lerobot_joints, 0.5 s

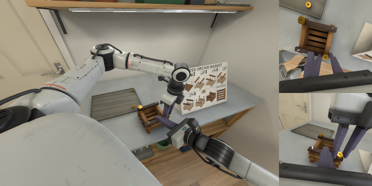R joints 70 22 -98 104 -139 16 -151, 417 184 100, 19 89 -41, 98 -21 0, 0. L joints 96 37 -100 99 94 -84 149, 469 164 100, 0 1 -100, 100 -3 -1, 34. Torso joints 396. Base. Head 43 40. Camera 132 58 524, 56 52 -64, 68 -73 0
{"right_j1.pos": 70.0, "right_j2.pos": 21.8, "right_j3.pos": -98.3, "right_j4.pos": 104.0, "right_j5.pos": -139.3, "right_j6.pos": 15.9, "right_j7.pos": -150.9, "right_grip.pos": 0, "left_j1.pos": 95.8, "left_j2.pos": 37.3, "left_j3.pos": -99.8, "left_j4.pos": 98.5, "left_j5.pos": 93.8, "left_j6.pos": -83.5, "left_j7.pos": 148.8, "left_grip.pos": 26, "t1.pos": 395.5, "forward.pos": 0.0, "left.pos": 0.0, "turn_left.pos": 0.0, "pan.pos": 43.0, "tilt.pos": 40.1}

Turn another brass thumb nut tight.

{"right_j1.pos": 70.2, "right_j2.pos": 21.6, "right_j3.pos": -98.8, "right_j4.pos": 103.7, "right_j5.pos": -138.9, "right_j6.pos": 16.2, "right_j7.pos": -150.9, "right_grip.pos": 0, "left_j1.pos": 95.5, "left_j2.pos": 37.4, "left_j3.pos": -99.5, "left_j4.pos": 98.5, "left_j5.pos": 93.4, "left_j6.pos": -83.7, "left_j7.pos": 142.8, "left_grip.pos": 0, "t1.pos": 395.3, "forward.pos": -0.2, "left.pos": 0.0, "turn_left.pos": 0.0, "pan.pos": 43.0, "tilt.pos": 40.1}
